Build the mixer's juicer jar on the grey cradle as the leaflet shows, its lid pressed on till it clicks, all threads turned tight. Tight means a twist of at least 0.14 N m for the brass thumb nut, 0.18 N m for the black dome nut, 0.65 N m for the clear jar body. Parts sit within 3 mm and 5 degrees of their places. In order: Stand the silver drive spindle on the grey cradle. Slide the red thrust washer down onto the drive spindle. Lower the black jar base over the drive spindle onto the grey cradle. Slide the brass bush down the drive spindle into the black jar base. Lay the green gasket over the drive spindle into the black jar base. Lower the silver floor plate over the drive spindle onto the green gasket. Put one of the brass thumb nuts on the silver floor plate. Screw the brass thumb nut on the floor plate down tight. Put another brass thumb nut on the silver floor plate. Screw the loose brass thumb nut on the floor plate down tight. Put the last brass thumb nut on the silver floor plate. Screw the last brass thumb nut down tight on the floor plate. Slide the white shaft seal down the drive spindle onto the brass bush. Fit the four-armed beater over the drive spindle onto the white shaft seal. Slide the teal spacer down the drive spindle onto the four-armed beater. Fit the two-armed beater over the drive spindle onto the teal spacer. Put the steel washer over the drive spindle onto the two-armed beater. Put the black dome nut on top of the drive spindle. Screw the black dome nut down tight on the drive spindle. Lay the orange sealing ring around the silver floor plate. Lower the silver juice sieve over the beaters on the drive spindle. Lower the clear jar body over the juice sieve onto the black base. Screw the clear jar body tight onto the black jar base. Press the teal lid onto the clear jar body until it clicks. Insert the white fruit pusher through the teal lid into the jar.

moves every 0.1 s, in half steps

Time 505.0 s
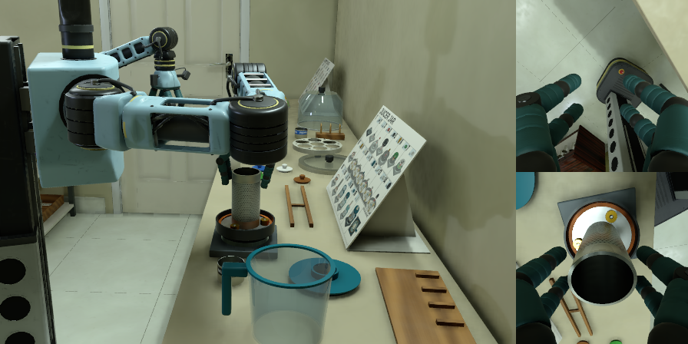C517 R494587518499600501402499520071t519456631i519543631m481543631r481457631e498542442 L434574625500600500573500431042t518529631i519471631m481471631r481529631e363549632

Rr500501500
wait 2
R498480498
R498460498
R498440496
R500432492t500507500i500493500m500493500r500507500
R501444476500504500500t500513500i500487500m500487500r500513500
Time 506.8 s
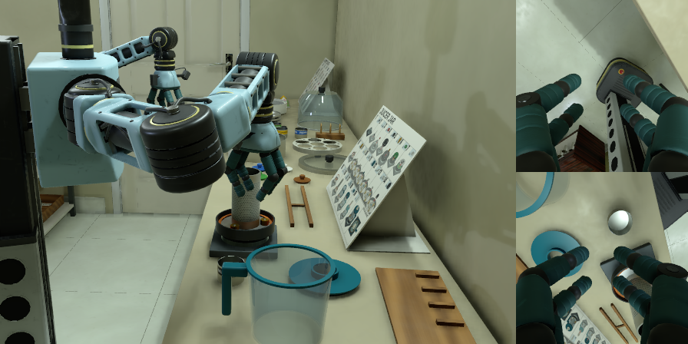C517 R499578477500600502411499546024t519479631i519520630m481520630r481480630e472539403 L434574625500600500573499431042t518529631i519471631m481471631r481529631e363549632

R510514356496528500500i500501501m500501501
R509514372498526500500t500499501i500502501r500498501
R507516392498522500500
R504524422
R503532450496508500500
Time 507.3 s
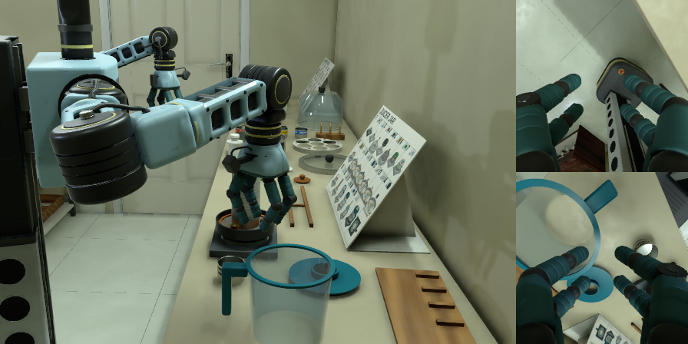C517 R501582449500600501422499562026t519479631i519521631m481521631r481479631e451539393 L434574625500600500573500431042t518529631i519471631m481471631r481529631e363549632

R501532474
R500526490
R498516496
hold
hold
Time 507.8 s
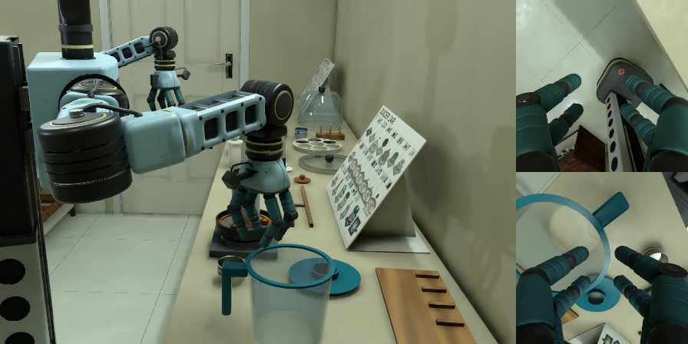C517 R501587446500600500423500563026t519479631i519521631m481521631r481479631e448539392 L434574625500600500573500431042t518529631i519471631m481471631r481529631e363549632

R498500500
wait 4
R498500502
hold
hold
hold
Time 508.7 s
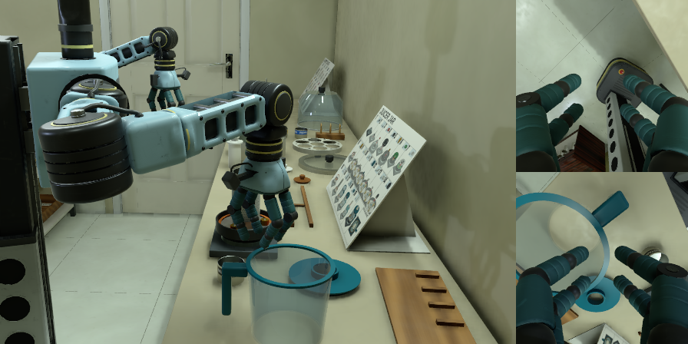C517 R501587447500600500423500563026t519479631i519521631m481521631r481479631e448539392 L434574625500600500573500431042t518529631i519471631m481471631r481529631e363549632

hold
R502504502502512500500
R506510508502522500500
R512518512500536500500
R514522516500542498500
R514524516500542498500
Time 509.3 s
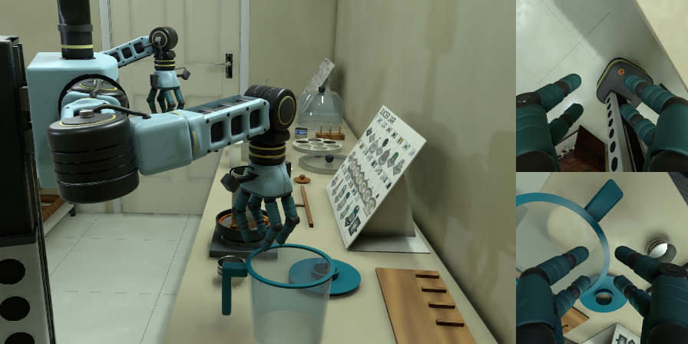C517 R503590448500600500434500575026t519479631i519521631m481521631r481479631e451539393 L434574625500600500573500431042t518529631i519471631m481471631r481529631e363549632

R510522512500534498500
R506524508500522500500
R502528504500512500500
R500526500500506500500
R498520500
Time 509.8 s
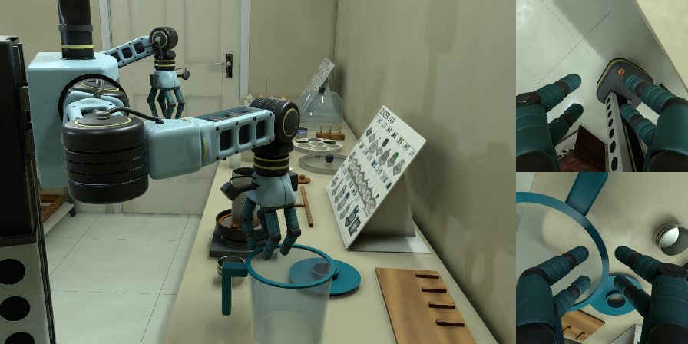C517 R505595450500600500447500585026t519479631i519521631m481521631r481479631e453540393 L434574625500600500573500431042t518529631i519471631m481471631r481529631e363549632

R498512500
hold
hold
R498500498t500505500i500495500m500495500r500505500
hold
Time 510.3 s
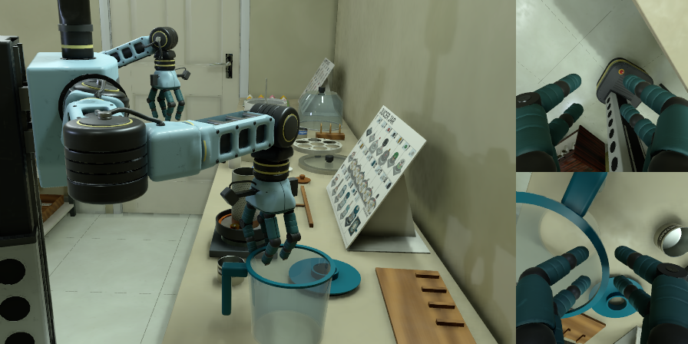C517 R505597450500600500447500585024t519480631i519520631m481520631r481480631e453540393 L434574625500600500573500431042t518529631i519471631m481471631r481529631e363549632

Rt500505500i500495500m500495500r500505500
Rt500505500i500495500m500495500r500505500
Rt500505500i500495500m500495500r500505500
Rt500505500i500495500m500495500r500505500
Rt500505500i500495500m500495500r500505500
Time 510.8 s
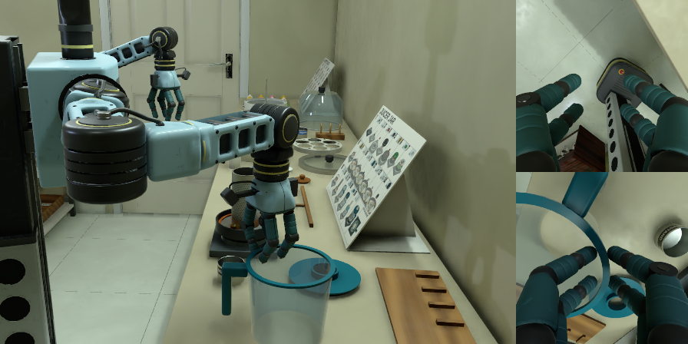C517 R505597450500600500447500585008t519488631i519512631m481513631r481487631e453540393 L434574625500600500573500431042t518529631i519471631m481471631r481529631e363549632

Rt500505500i500495500m500495500r500505500
Rt500505500i500498500m500495500r500505500
Rt500501500i500501500m500499500r500505500
Rt500502499i500498499m500498499r500501500
Rt500510495i500483492m500484492r500513493
Rt500519490i500470483m500471483r500526484
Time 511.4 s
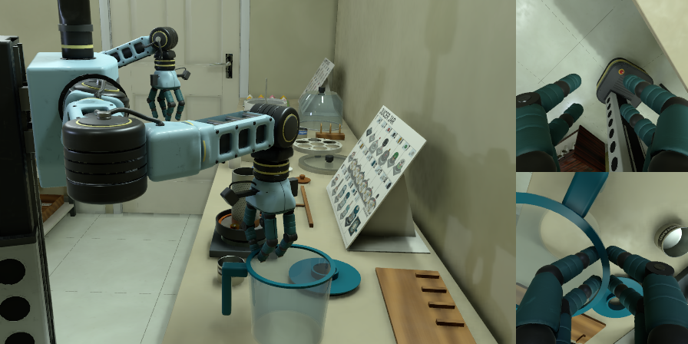C517 R505597450500600500447500585001t519493631i519510631m481509631r481493631e453540393 L434574625500600500573500431042t518529631i519471631m481471631r481529631e363549632

Rt500524485i500464475m500464474r500533475
Ri500466476m500466475r500532476
Rr500532477
Rr500531477
R498492500
R498484500
R498476500
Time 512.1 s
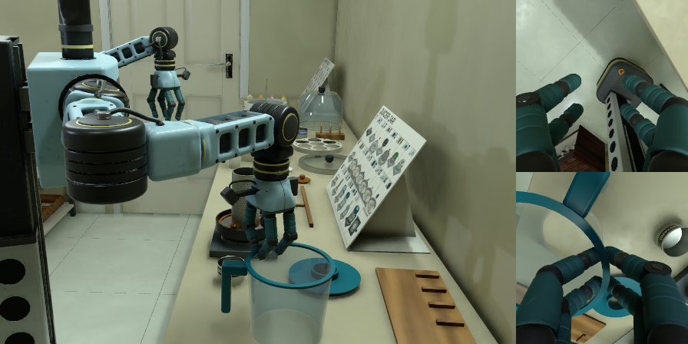C517 R505596450500600500447500585000t518495630i519508630m481507630r481494630e453540393 L434574625500600500573500431042t518529631i519471631m481471631r481529631e363549632

R496470500
R496468500
R496466500
R498470500
R500474500
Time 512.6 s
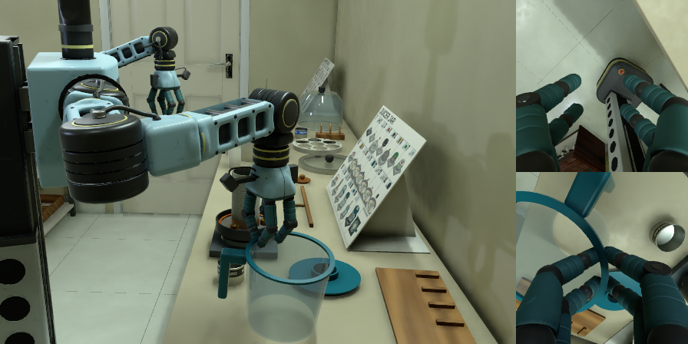C517 R504590450500600500447500585000t518494630i519507630m481506630r481494630e453539393 L434574625500600500573500431042t518529631i519471631m481471631r481529631e363549632

hold
R498490498
hold
hold
hold
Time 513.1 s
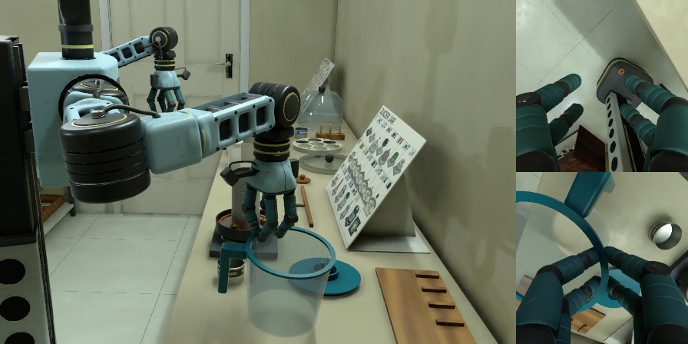C517 R504588450500600500447500585000t518494630i519507630m481506630r481494630e453539393 L434574625500600500573500431042t518529631i519471631m481471631r481529631e363549632

R498480500
R498458500
R498428500t501522487m500468477r500532476
R498406500
R498384502
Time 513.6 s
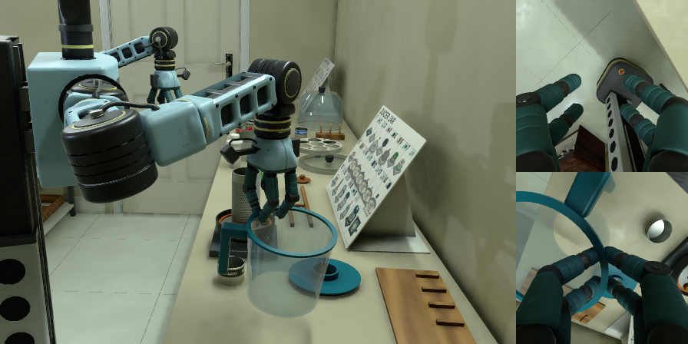C517 R505577450500600500447500585000t518494630i519507630m481507630r481494630e455539394 L434574625500600500573500431042t518529631i519471631m481471631r481529631e363549632

R498374502498498500500
R496392506498494500500
R496422508498492500500
R496448510498490500500
R498460512498488500500e524490515
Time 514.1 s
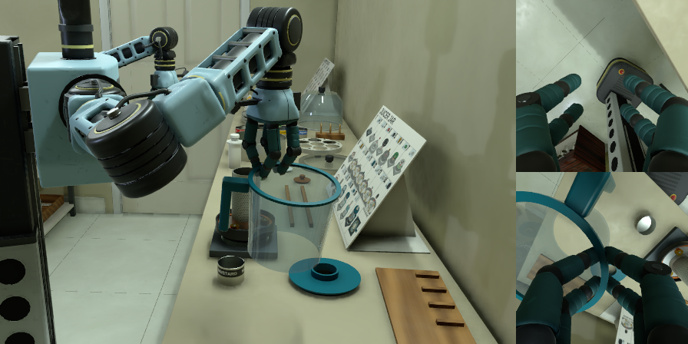C517 R504560451500600500444500583000t519494630i519507630m481506630r481494630e462538397 L434574625500600500573500431042t518529631i519471631m481471631r481529631e363549632

R498464512498488498500
R498464510498488498500e506464508 Le502496500
R496462516496480498500e506458508
R495456534494462496500e514442516
R495452554492442494500
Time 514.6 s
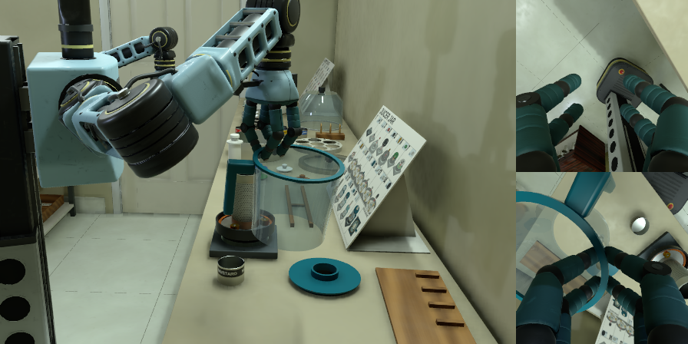C517 R504552456502600498431503572000t519494630i519507630m481507630r481494630e465532399 L434574625500600500573500431042t518529631i519471631m481471631r481529631e363549632

R492464572492422492500
R490478584492410490500
R488488590494402488500
R484492590496400488500
R478496589498398490500e525464535
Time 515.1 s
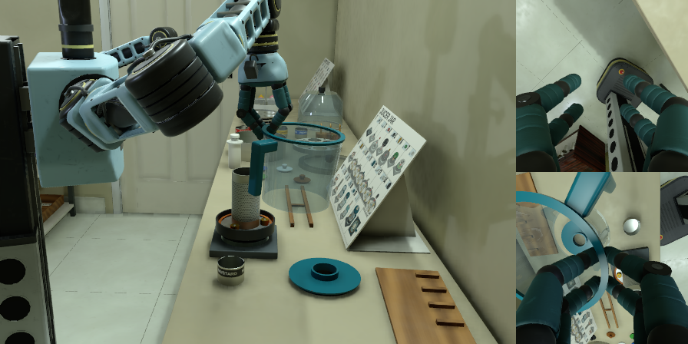C517 R503548473511599497402511517000t519494630i519507630m481506630r481494630e472521407 L434574625500600500573500431042t518529631i519471631m481471631r481529631e363549632

R470496587500398492500
R464496585502398494500
R460494585502398494500
R454494583502396496500
R452494579502398498500
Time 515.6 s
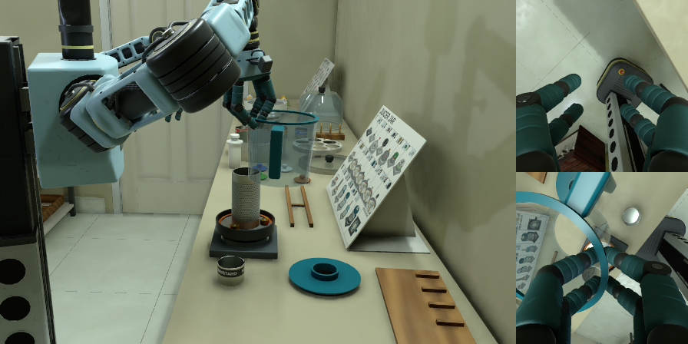C517 R496548490513599505416514448000t518494630i519507630m481506630r481494630e477515414 L434574625500600500573500431042t518529631i519471631m481471631r481529631e363549632

R450496575502404500500e523480537
R454496567504414500500
R461500555504428500500
R471510541504446500500
R479530526502464500500
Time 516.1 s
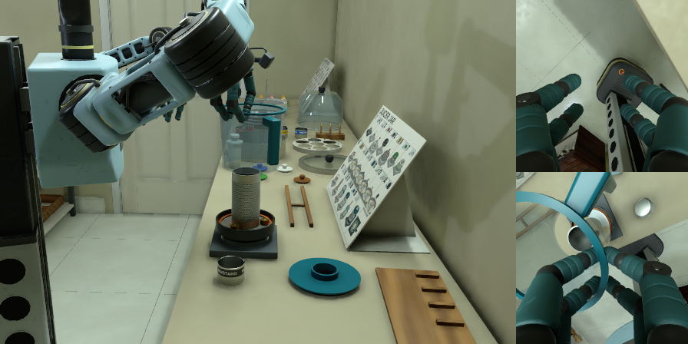C517 R488548503508599511453514413000t518494630i519507630m481506630r481494630e481512422 L434574625500600500573500431042t518529631i519471631m481471631r481529631e363549632

R488554514502480500500
R494582504502490500500
R496600500
R498608498
R496600496
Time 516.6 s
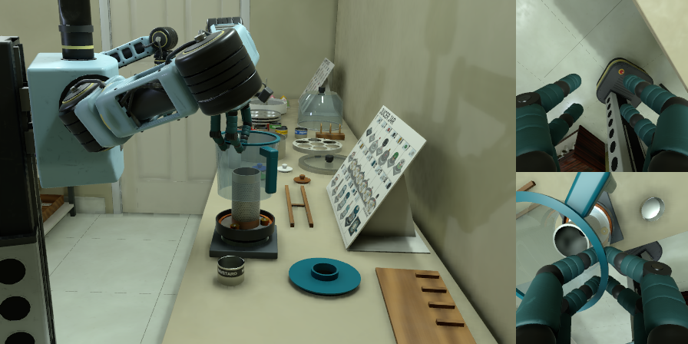C517 R487566504507599512459514410000t518494630i519507630m481506630r481494630e484518422 L434574625500600500573500431042t518529631i519471631m481471631r481529631e363549632

R498582496
R496562498
R498540498
R498524498
R498512498
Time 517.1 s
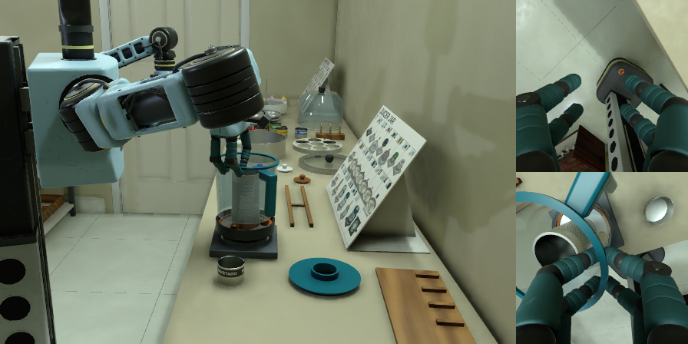C517 R487577504507599512459514410000t518494630i519507630m481506630r481494630e486523421 L434574625500600500573500431042t518529631i519471631m481471631r481529631e363549632

hold
hold
R498498498m500468478r500533475
hold
R498498498502500498500
hold
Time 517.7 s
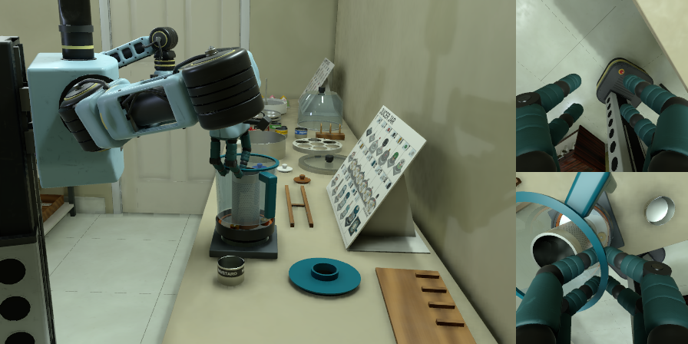C517 R487578504507599513459515410000t518494630i519507630m481507630r481494630e486523421 L434574625500600500573500431042t518529631i519471631m481471631r481529631e363549632

hold
R498500496504500498500
R498504496506498496500
R500508496
R500512496
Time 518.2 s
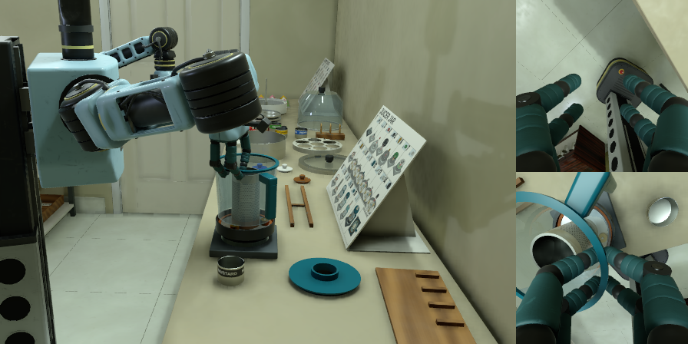C517 R487579504508598515460517410000t518494630i519507630m481507630r481494630e485524419 L434574625500600500573500431042t518529631i519471631m481471631r481529631e363549632

R498514498
R498514498
R498514498
R498510498
R498506498
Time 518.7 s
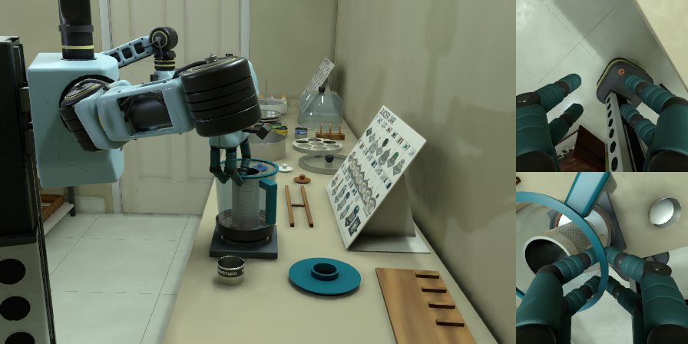C517 R487582504508598515460517410000t519494630i519507630m481507630r481494630e485525419 L434574625500600500573500431042t518529631i519471631m481471631r481529631e363549632

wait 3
R498500500t500514493i500479488m500479489r500522487
Rt500502499i500496498m500496498r500504498
Rt500498500i500502500m500502500r500498500
Rt500496500i500504500m500504500r500497500
Rt500492500i500508500m500508500r500493500
Rt500486500i500514500m500514500r500486500
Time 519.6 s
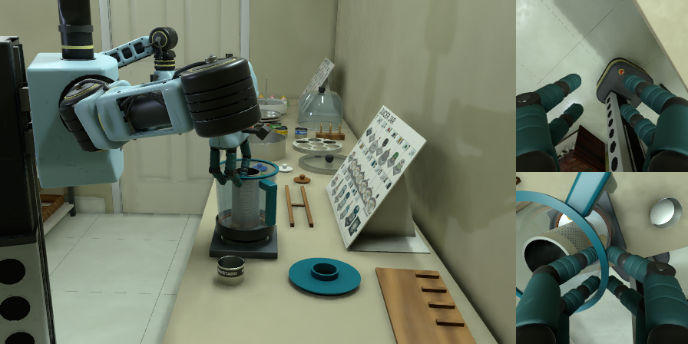C517 R487582504509598516460518410006t518489631i519512630m481511630r481490630e485526419 L434574625500600500573500431042t518529631i519471631m481471631r481529631e363549632

Rt500490500i500511500m500511500r500489500
Ri500506500m500506500
hold
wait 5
R498500496
hold
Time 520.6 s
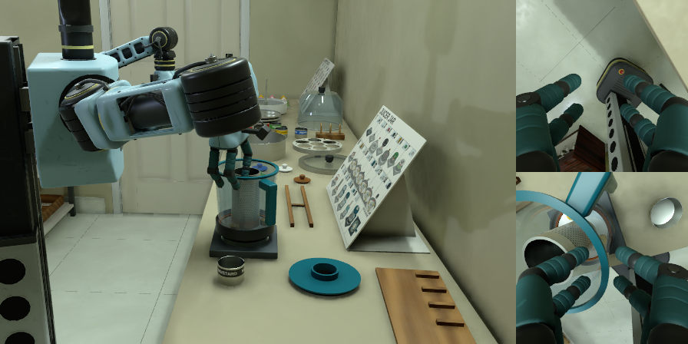C517 R487582504509598516460518410026t518479631i519522631m481521631r481479631e485526419 L434574625500600500573500431042t518529631i519471631m481471631r481529631e363549632

hold
hold
R498480498
R498462498
R500448498500498500500
R500446500500494500500r500500501
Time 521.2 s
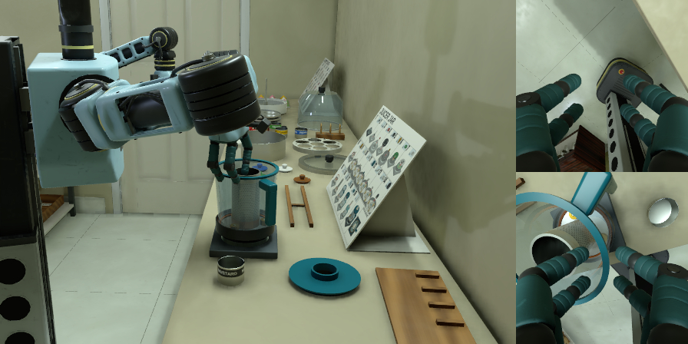C517 R487578504509598516460518410026t518479631i519522631m481521631r481479631e485524419 L434574625500600500573500431042t518529631i519471631m481471631r481529631e363549632

R502458504498484502500
R504472510498470502500e506486514
R508488516494450502500e513490522
R510496520494434502500e517492530
R511502524490418502500
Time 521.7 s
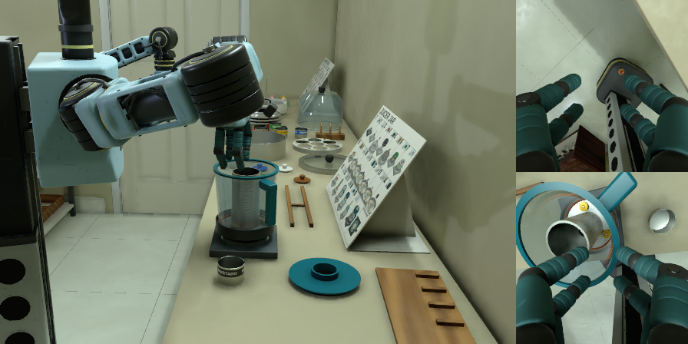C517 R488572506504599514483515403026t518479631i519522631m481521631r481479631e486522422 L434574625500600500573500431042t518529631i519471631m481471631r481529631e363549632

R513504528490408500500
R515506532490402498500
R513506532490400498500
R513506532490400496500
R513506532490400494500e523498555
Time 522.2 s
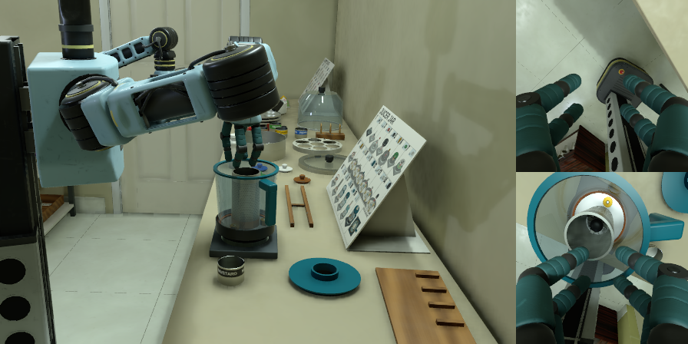C517 R491573512497600506547507412026t518479631i519522631m481521631r481479631e492522432 L434574625500600500573500431042t518529631i519471631m481471631r481529631e363549632

R511506528492408494500
R511504524494418494500
R508502520496434494500
R506502514498450496500
R504502508498466496500
